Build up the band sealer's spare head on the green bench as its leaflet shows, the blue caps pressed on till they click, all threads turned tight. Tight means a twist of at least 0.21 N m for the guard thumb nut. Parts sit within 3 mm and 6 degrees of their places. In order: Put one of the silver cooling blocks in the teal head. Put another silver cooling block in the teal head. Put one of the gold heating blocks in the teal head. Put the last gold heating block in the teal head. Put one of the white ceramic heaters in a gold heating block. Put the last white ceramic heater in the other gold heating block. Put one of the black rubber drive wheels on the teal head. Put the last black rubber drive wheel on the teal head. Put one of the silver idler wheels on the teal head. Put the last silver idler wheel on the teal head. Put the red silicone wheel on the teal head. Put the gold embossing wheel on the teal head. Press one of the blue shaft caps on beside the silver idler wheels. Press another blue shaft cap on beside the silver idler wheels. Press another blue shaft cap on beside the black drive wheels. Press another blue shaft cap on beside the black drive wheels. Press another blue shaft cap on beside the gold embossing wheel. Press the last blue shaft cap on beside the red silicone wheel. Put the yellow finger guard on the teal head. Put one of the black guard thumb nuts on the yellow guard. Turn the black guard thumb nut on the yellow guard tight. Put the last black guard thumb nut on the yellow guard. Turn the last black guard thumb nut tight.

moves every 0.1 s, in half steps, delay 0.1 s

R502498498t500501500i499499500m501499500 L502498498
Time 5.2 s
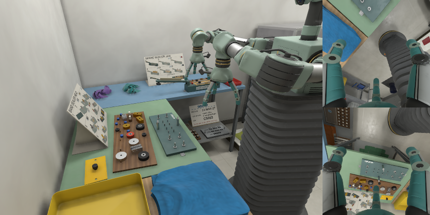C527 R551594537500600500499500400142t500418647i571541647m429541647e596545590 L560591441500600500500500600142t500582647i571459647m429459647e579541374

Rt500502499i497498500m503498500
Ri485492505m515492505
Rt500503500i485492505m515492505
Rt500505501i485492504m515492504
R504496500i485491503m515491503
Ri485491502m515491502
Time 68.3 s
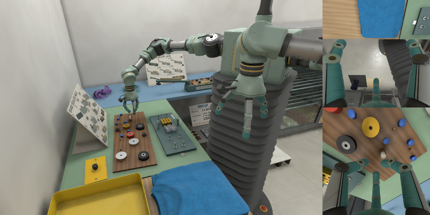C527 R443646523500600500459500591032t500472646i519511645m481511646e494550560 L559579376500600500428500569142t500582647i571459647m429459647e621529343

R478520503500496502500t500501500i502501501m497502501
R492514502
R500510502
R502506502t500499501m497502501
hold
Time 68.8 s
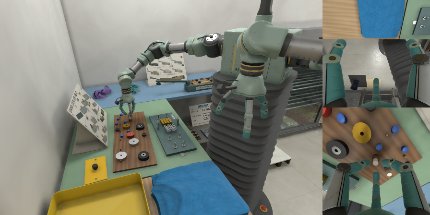C527 R438650523500600500457500590033t500475646i521512646m478512647e491554555 L560579376500600500428500569142t500582647i571459647m429459647e622529343

R502500500
hold
hold
R504496500
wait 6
R504508498t500504500i498499500m503498500
R504520496500500498500t500505500i496498500m504497500
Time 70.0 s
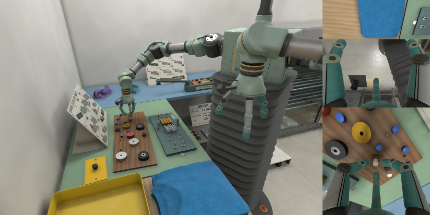C527 R438651523499600500457499590034t500474647i521512646m478513647e491554555 L560579376500600500428500569142t500582647i571459647m429459647e622529343

R506528496t500505500m504497500
R504526498t500505500i496498500m505498500
R504516500t500505500i496498500m505498500
Rt500505500i496498500m505498500
R504500500t500505500i496497500m505497500
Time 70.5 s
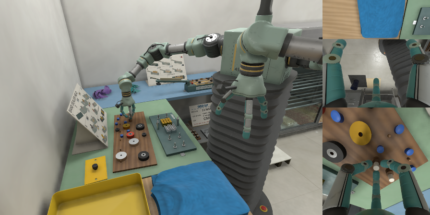C527 R438655523500600500457500590022t500482647i517510646m484510647e490557553 L559579376500600500428500569142t500582647i571459647m429459647e622529343

Rt500505500i496497500m505497500
Rt500505500i496497500m505497500
Rt500501500i496498500m501499500
Rt500503498i496498498m505497497
Rt500508496i491495495m510494494
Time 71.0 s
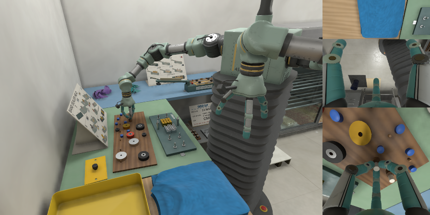C527 R439656523500600500457500590012t500487648i513507647m488507648e490557552 L560579376500600500428500569142t500582647i571459647m429459647e622529343

R502496500t500510495i490494494m512493493
R504484500
R504470500
R512456497t500508496
R524446495500498500500
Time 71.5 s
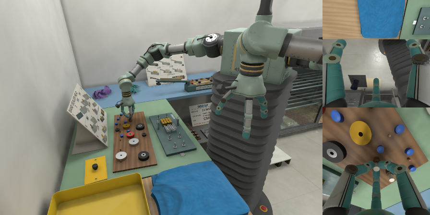C527 R439655523500600500457500590010t500488647i512507647m489507647e490557553 L559579376500600500428500569142t500582647i571459647m429459647e622529343

R555444487500496500500
R587448477500492500500
R620454469500486500500
R644460462500480500500
R660466459500476500500t500509496i489494494m512492493
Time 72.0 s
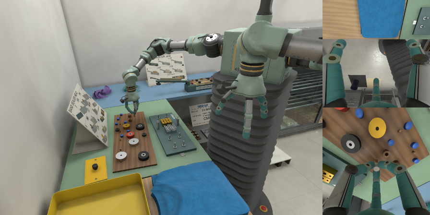C527 R450645520500600500453500588010t500488646i512507646m489507647e494549561 L560579376500600500428500569142t500582647i571459647m429459647e622529343

R666474457500472498500
R664484457498472498500t500510495i488493493m513491492
R656494459498472498500t500511494i487493492m514491491
R634504464498472498500t500508496i490495494m511493494
R610514470500474498500
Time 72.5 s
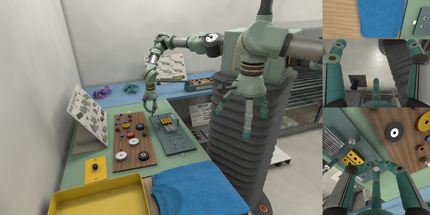C527 R478641512500600500440499580010t500488647i511506646m489507647e500544568 L560579376500600500428500569142t500582647i571459647m429459647e621529343

R577520480500480498500
R547522487500486500500
R524520495
R510516497
R504510500
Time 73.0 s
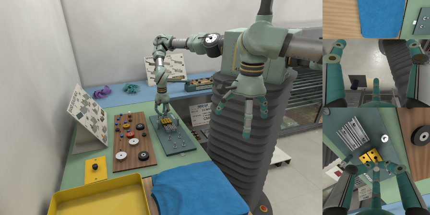C527 R496645508500600500428500570010t500488646i511507646m489507647e498547566 L559579376500600500428500569142t500582647i571459647m429459647e621529343

R502506500
hold
R504500500
hold
hold
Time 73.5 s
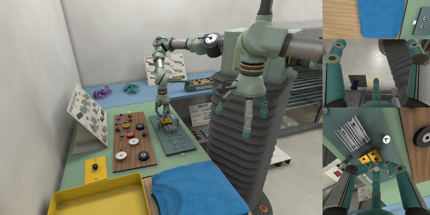C527 R496647507500600500428500570010t500488646i511507646m489507647e498548565 L560579376500600500428500569142t500582647i571459647m429459647e621529343

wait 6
R502498500
R502500500
R502504498
R502506498
R502508500
R504508500
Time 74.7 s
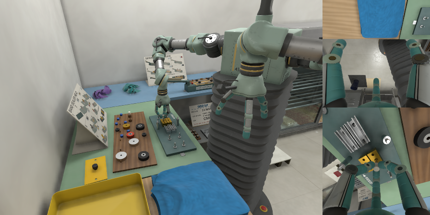C527 R496648507500600500428500570010t500488646i511507646m489507647e497548565 L560579376500600500428500569142t500582647i571459647m429459647e621529343

R504508500
R504510500
R502510500
R502512500
R502512500
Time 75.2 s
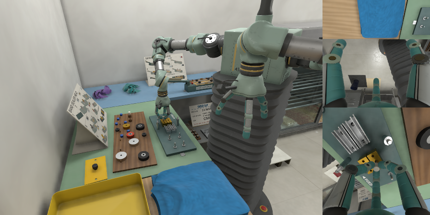C527 R496650507500600500428500570010t500488646i511507646m489507647e497550564 L560579376500600500428500569142t500582647i571459647m429459647e621529343

R502512500
R502512500
R504512500
R504512500
hold
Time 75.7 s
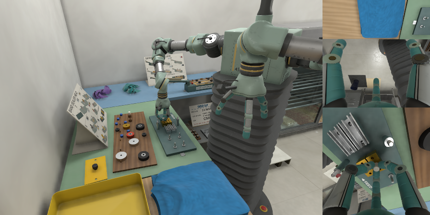C527 R496653507500600500428500569010t500488646i511507646m489507647e496551563 L560579376500600500428500569142t500582647i571459647m429459647e621529343

hold
R502500502
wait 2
R502496502t500507497i492495496m509494495
R502492500t500503499i497498499m504497498
R502482500t500499500i501500500m499500500
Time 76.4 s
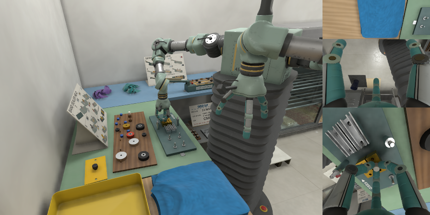C527 R496654507500600500428500569010t500488646i511507646m489507647e496552563 L560579376500600500428500569142t500582647i571459647m429459647e621529343

R498472502t500498500i502501500m498501500
R483462511t500497500i503502500m497502500
R459456522500504500500t500496500i503502500m497502500
R422458540500516500500t500490500i509505500m491505500
R391462558500528500500t500490499i507504500
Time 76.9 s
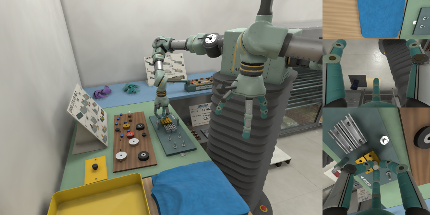C527 R494650508500600500428500570016t500484647i514508646m486508647e497548565 L559579376500600500428500569142t500582647i571459647m429459647e621529343

R364470572500542500500
R354476576500550500500t500498499
R348484579500556500500t500501500i501501500
R348488579500558502500
R354496576500558502500
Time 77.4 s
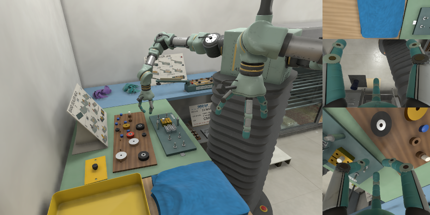C527 R468644522501600500449500586035t500473647i521512646m478513647e500544568 L559579376500600500428500569142t500582647i571459647m429459647e621529343

R362502572500558502500
R379512565500556502500
R403520554500552502500
R434526538500540502500
R463526522502528502500
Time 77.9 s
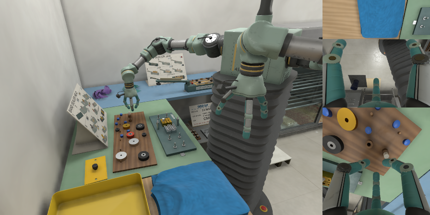C527 R441646535501600499486501599035t500475647i522513646m478513647e495550562 L559579376500600500428500569142t500582647i571459647m429459647e622529343

R484520509
R496514504
R502508502
R502506502
hold
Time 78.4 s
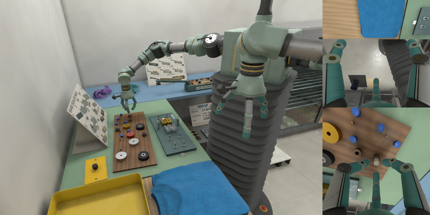C527 R436650538501600500499500600035t500475647i522513646m478513647e493554558 L560579376500600500428500569142t500582647i571459647m429459647e622529343

hold
hold
hold
hold
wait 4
R502508500498500502500t500504500i497498500m504498500
